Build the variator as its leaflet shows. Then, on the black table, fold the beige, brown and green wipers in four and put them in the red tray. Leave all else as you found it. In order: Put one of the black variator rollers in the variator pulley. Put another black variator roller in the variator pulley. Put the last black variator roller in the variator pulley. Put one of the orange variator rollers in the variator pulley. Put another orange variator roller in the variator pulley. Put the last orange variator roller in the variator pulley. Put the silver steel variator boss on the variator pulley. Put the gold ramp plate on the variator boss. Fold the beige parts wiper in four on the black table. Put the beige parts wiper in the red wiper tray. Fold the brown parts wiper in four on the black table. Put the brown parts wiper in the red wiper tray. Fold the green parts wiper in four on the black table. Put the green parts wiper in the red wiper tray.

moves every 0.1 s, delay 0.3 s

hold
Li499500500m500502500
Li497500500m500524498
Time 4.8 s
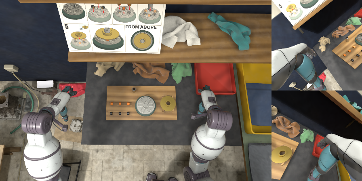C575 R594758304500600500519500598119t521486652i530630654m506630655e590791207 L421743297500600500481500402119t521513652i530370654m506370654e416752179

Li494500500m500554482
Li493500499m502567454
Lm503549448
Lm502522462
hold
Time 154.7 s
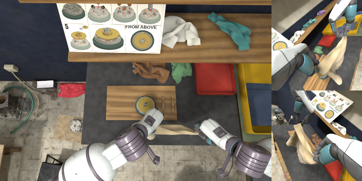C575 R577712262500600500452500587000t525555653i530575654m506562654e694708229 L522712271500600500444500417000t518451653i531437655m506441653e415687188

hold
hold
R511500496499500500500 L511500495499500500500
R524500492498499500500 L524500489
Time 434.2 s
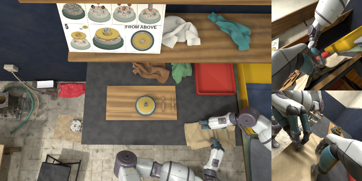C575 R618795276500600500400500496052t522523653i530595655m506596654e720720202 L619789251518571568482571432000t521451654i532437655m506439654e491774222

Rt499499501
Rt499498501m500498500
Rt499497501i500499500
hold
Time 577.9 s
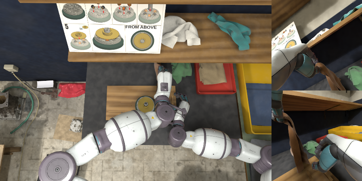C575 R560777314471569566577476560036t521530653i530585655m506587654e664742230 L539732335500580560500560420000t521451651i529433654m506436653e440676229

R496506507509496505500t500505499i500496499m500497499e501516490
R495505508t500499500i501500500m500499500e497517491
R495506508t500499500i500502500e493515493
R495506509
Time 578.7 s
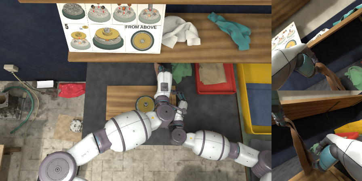C575 R557781320458550575574471561029t521533653i530583654m506583654e665751224 L539731335500580560500560420000t521451651i529433654m506436653e440676229

R496504507
R498503504
R499501503
hold
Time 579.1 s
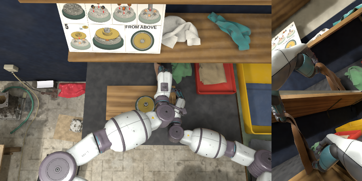C575 R555783324458550575574471561029t521533653i530583654m506583654e662752225 L540732335500580560500560420000t521451651i529433654m506436653e440676229

hold
hold
R500501500t500502500i500498500m500497500
R500501501t500503500m500499500
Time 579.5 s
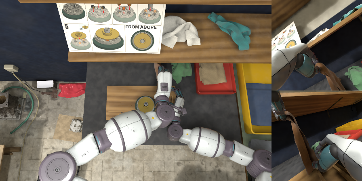C575 R554784325458550575574471561029t521533653i530583654m506583654e661752225 L540732335500580560500560420000t521451651i529433654m506436653e440676229

Rt500500501i500499500
R499500500t500503500i500497500m500497500
Rt500504499i500497499m500498499
Rt501513497i500492498m500495499
Rt500501500i500499500m500498500
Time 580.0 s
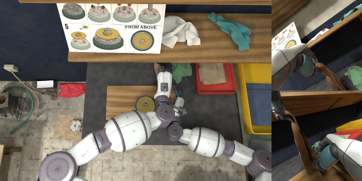C575 R554784325458550575574471561027t521535653i530581654m506582654e661752225 L540732335500580560500560420000t521451651i529433654m506436653e440676229

Rt500501500i500499500m500500501
Rt500505499i500497500m500498500
Rt500499501i500500501m500498500
Rt500498501i500502501m500499500
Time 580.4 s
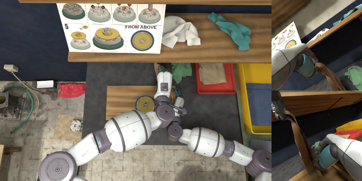C575 R554784325458550575574471561015t522542652i530576654m506578654e661752225 L539732335500580560500560420000t521451651i529433654m506436653e440676229

Rt500501500i500499500m500498500
Rt500499500i501500500m500501500
Rt500503499i500497499m500499500
Rt499498501i500500501
Ri500501500m500501500
Rt500505499i500497499m500498499
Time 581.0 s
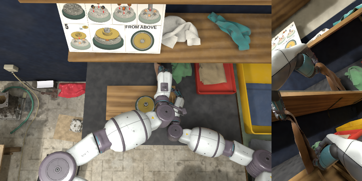C575 R554784325458550575574471561013t522543652i530575654m506576654e661752225 L540732335500580560500560420000t521451651i529433654m506436653e440676229

Rt500500501i500498500m500499500
Rt500501500i500501500m500501500
Rt501506498i500497499m500499500
Rt501500500i500499500m500500501
Rt500501500i500501500m500501500
Rt500503500i500499500m500500499
Rt499498501i500501501m500499500
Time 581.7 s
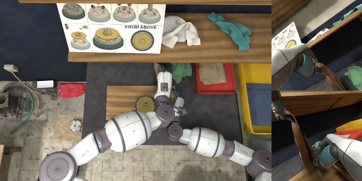C575 R554784325458550575574471561011t522544653i530574654m506576654e661752225 L540732335500580560500560420000t521451651i529433654m506436653e440676229

Rt499500501i500498501m500496501
Ri500498501m500497501
Ri500499500m500501500
Rt501507498i500496498m500499499
Rt500502500i500498500m500498500
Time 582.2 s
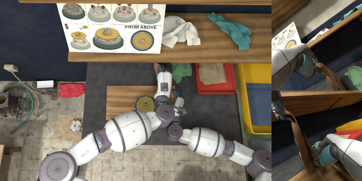C575 R554784325458550575574471561008t521545653i530573655m506574655e661752225 L540732335500580560500560420000t521451651i529433654m506436653e440676229

Rt500505500i500496500m500495500
hold
Rt500504500i500495500m500495500
Rt500505500i500495500m500495500
Rt500506500i500494500m500495500
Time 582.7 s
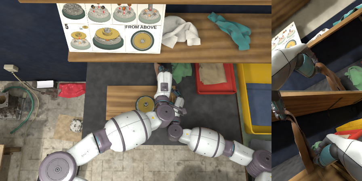C575 R554784325458550575574471561002t521548653i530569655m506571654e661752225 L540732335500580560500560420000t521451651i529433654m506436653e440676229

Ri500493499m500495500
Rt500503499m500495500
Rt501511497i499491497m500497499
Rt502520493i499487495m500495497
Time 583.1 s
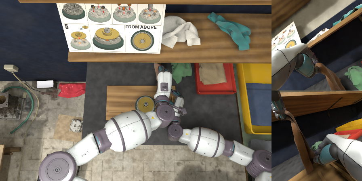C575 R554784325458550575574471561000t521550655i530567656m506565655e661752225 L540732335500580560500560420000t521451651i529433654m506436653e440676229

Rt503529490i499483493m501494496
Rt503528489
hold
hold
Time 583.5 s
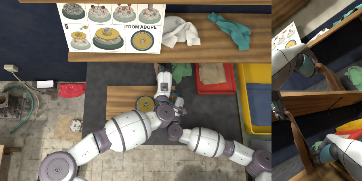C575 R554784325458550575574471561000t520550655i530563655m506563655e661752225 L540732335500580560500560420000t521451651i529433654m506436653e440676229

Rt503526490
hold
hold
R505496499500499497500e507492503 L501499498
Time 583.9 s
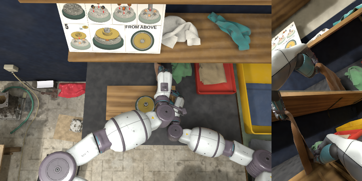C575 R554784325458550575574470561000t521552654i533563655m507563654e661752225 L540732335500580560500560420000t521451651i529433654m506436653e440676229

R510492498500497493500 L501498496499500500500
R517485498500495489500 L502496494498500500500
R521482497499493486500 L503495492497500500500
R523478496499492484500e532468506 L503494491497500500500
R523478496499492484500e531465506 L503494492497500500500
R522477496499493484500e530464505 L503494492497500500500
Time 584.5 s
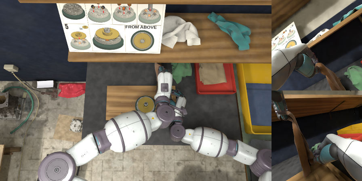C575 R557782325459554574569464563000t521552654i533563655m507563654e665748226 L540731333500581559500559419000t521451651i529433654m506436653e439676228

R522477496498493484500e528465503 L503493492497500500500
R521474496497493486500e528464502 L502492492497500499500
R520473496497493488500e527464501 L502491492497500499500
R519471496496494489500e525464500 L502490491497500498500e498493496
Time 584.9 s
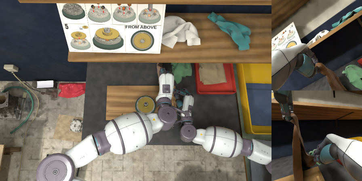C575 R567773323465563570552451570000t521553654i533563655m507563654e678735228 L541729330500583556500556417000t521451651i529433654m506436653e439674228

R519469497496494489500e523462499 L502487492498500498500
R518467497496494489500e522460498 L501487492497500498500
R519468496496494489500e522460496 L501488492497500499500
R518467495496494490500e520460495 L501487492497500499500
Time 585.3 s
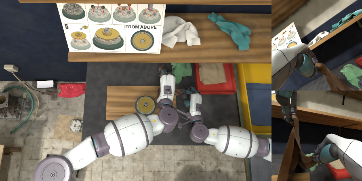C575 R575763321471571564536446576000t521553654i533563655m507563654e688721229 L542725326501585553501553415000t521451651i529433654m506436653e438672226

R518468495496494490500e520459494 L502487492497500498500
R519468496496494489500e518460493 L502487492497500498500
R519468495496494489500e518460491 L502489491497500498500
R521468495495495490500e517460489 L502488491497500498500
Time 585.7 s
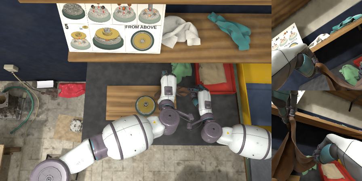C575 R583750319477578559522445581000t520553654i533563655m507564654e697705227 L543720323503587550502549413000t521451651i529433654m506436653e437669225

R521471493494496491500e515462489 L504491490497501498500
R522472493493498492500e512463489 L506491489496501498500
R522473492492500492500e511465489 L509493488494502498500
R523472491492501493500e510465488 L513490487494502497500
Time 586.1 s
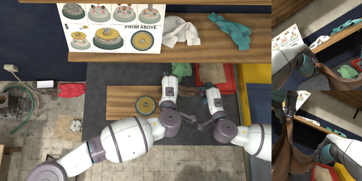C575 R591738316485584553507448585000t520553654i534563655m506564654e704690224 L544716319506589546503546411000t521451651i529433654m506436653e436667223

R524475488491502493500e511469487 L515493485493502497500
R526475486491502493500e511469485 L518493483494502497500
R526474485491502493500i495484493e509470485 L521492483494502497500
R526475484492502493500e510472484 L523494482494502498500
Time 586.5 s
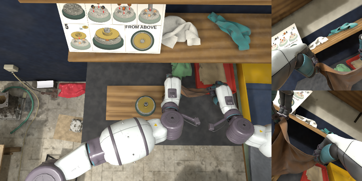C575 R600727313494589544501456590000t520554654i534563655m506564654e709676219 L547712314510591540503540408000t521451651i529433654m506436653e436665222

R525477485492502493500 L524494482494502498500
R522482487493502494500 L520496484495502498500
R517487490494501496500m500492496 L515497488496501498500
R510492494496501497500i500482493e504490493 L509498493497501499500
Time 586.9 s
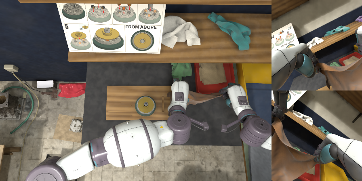C575 R611717306503594534500466594000t519554653i530564655m506563654e714664213 L555710307514594532502532405000t521451651i529433654m506436653e439661225

R506494497e501492496 L505499496
Re500494498 L502500499
R501499500499500500500
hold
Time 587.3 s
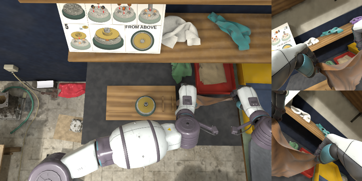C575 R618711302509596527500473596000t518554653i530565656m506564655e716659208 L562708301517595526501527404000t521451651i530433654m506436653e442659227

hold
hold
hold
hold
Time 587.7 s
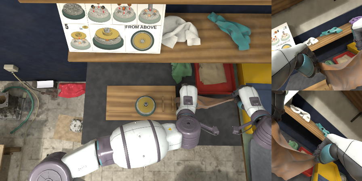C575 R619711301510596526500474597000t520554654i533564655m506565655e716657208 L563708301517595526500526403000t521451651i530433654m506436653e442659228

hold
hold
hold
hold
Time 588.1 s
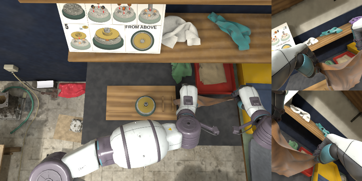C575 R619711301510596526500474597000t520554654i533564655m506565655e716657208 L563708301517595526500526403000t521451651i530433654m506436653e442659228

hold
hold
hold
hold
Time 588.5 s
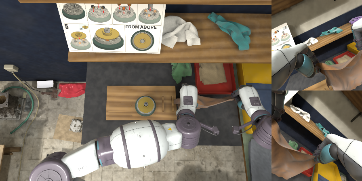C575 R619711301510596526500474597000t520554654i533564655m506565655e716657208 L563708301517595526500526403000t521451651i530433654m506436653e442659228

hold
hold
hold
hold
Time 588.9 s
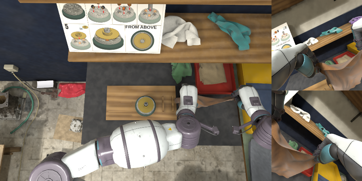C575 R619711301510596526500474597000t520554654i533564655m506565655e716657208 L563709301517595526500526403000t521451651i530433654m506436653e442659228

hold
hold
hold
hold
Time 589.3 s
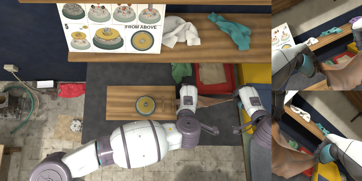C575 R619711301510596526500474597000t520554654i533564655m506565655e716657208 L563708301517595526500526403000t521451651i530433654m506436653e442659228

hold
hold
hold
hold
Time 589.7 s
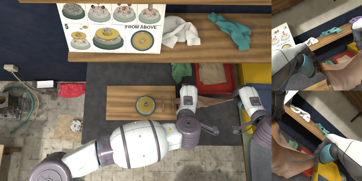C575 R619711301510596526500474597000t520554654i533564655m506565655e716657208 L563709301517595526500526403000t521451651i530433654m506436653e442659228

hold
hold
hold
hold
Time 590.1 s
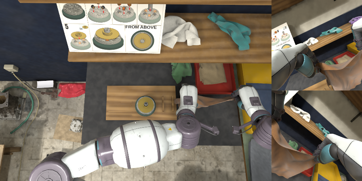C575 R619711301510596526500474597000t520554654i533564655m506564655e716657208 L563708301517595526500526403000t521451651i530433654m506436653e442659228

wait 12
R505499494497500500500 L504501494497500499500
R511498487494500500500 L509503488493500499500
R518497479490500500500 L515505480488500499500e510490507
R522497474487500500500 L518506474485500499500e514488509
R523497471485500500500 L519507471484500499500e513489509
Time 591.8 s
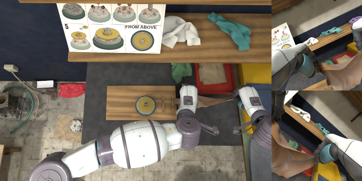C575 R619711301510596524500476597000t520554654i533564655m506564655e717657207 L563709300517595524500525403000t521451651i530433654m506436653e443659228

R521497470485500500500 L518508470483500499500i500512495e513490509
R520499470484500499500 L516510470483500499500
R519499470484500499500 L514510470483500499500
R518499470484500500500 L513511470483500499500t502484494
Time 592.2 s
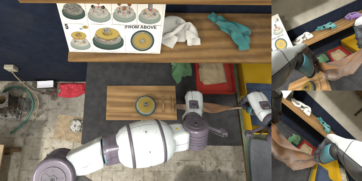C575 R628710290510599509500491600000t520554654i533564655m506565655e722655200 L570711290519598507501507400000t521451651i530433654m506436653e447655231

R517500469484500500500 L513512470483500499500
R516500468486500500500e508497486 L512512469482500499500
R515501467487500500500e508497485 L511514468481500499500
R514503466488500500500e510500484 L509514467481500498500e506505506
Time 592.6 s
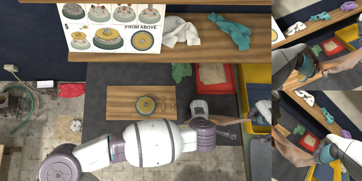C575 R636710276510598486499514599000t519554653i533564655m505565655e728655192 L576716275521596482501481402000t522451651i530433654m506436653e452654235

R512504465489500500500e510503485 L508515467481500498500e506507506
R510504466489500499500e509502487 L507514468481499498500e504507505
R508506467489500499500e507504490 L506517469482499499500
R506508469489500500500e506504491 L504517471483500499500
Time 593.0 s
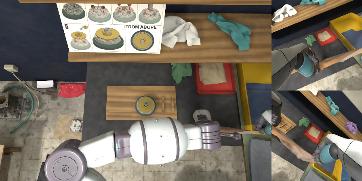C575 R641710263510595472499529596000t519555653i533564655m505565655e731654187 L580721263522589461501460408000t522451651i530433654m506436653e454655238

R503509471491500500500e505503492 L502517472485500499500
R502511473492501500500e504503493 L500517473486499499500
R500512474492501500500 L499517475488499499500
R500512479493500500500 L498515479490500499500
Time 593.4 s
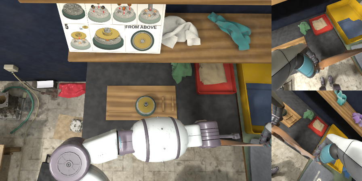C575 R645712249511591459499541591000t519555653i533564655m505565655e734656182 L583726249524577441501439421000t522451651i530433654m506436653e456658240

R499509485495500500500 L498510485492500499500
R500506491497500500500 L498507492495500500500
R500504495498500500500 L499505496497500500500
hold
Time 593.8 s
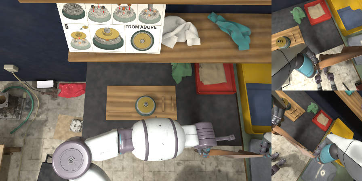C575 R645717239510586450500550586000t519555653i533564655m505565655e736658179 L583732238526566429500427432000t522451651i530433654m506436653e455664241

hold
hold
L499500500
hold
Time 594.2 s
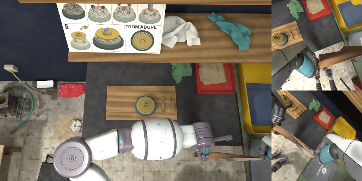C575 R645719236510584447500553585000t519555653i533564655m505565655e736659179 L583734236526562426500423436000t522451651i531433654m506436653e455666241

hold
hold
hold
hold
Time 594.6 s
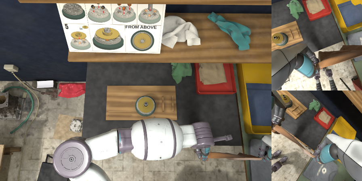C575 R645719236510584447500553585000t519555653i533564655m505565655e736659179 L583734236526562426500423436000t522451651i531433654m506436653e455666241

hold
hold
hold
hold
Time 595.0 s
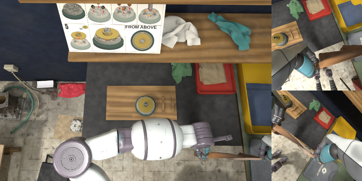C575 R645719236510584447500553585000t519555653i533564655m505565655e736659179 L583734236526562426500423436000t522451651i531433654m506436653e455666241

hold
hold
hold
hold
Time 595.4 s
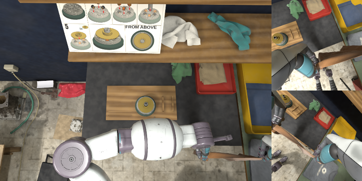C575 R645719236510584447500553585000t519555653i533564655m505565655e736659179 L583734236526562426500423436000t522451651i531433654m506436653e455666241

hold
hold
hold
hold
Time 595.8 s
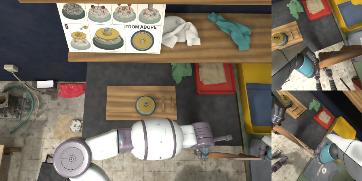C575 R645719236510584447500553585000t519555653i533564655m505565655e736659179 L583734236526562426500423436000t522451651i531433654m506436653e455666241

hold
hold
hold
hold
